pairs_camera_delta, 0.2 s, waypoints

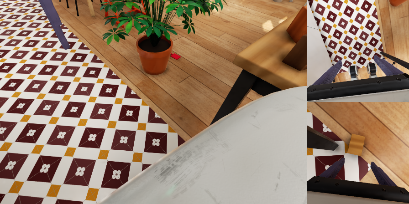R 364 392 829, 6 45 89, 96 22 -17, 104. L -231 -87 266, 0 62 79, 83 -44 34, 128. Base. Head -34 52. Camera 969, 0 -62 -79

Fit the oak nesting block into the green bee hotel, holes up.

R: position x=+1 y=-4 z=+7 | L: position x=+0 y=+0 z=+0
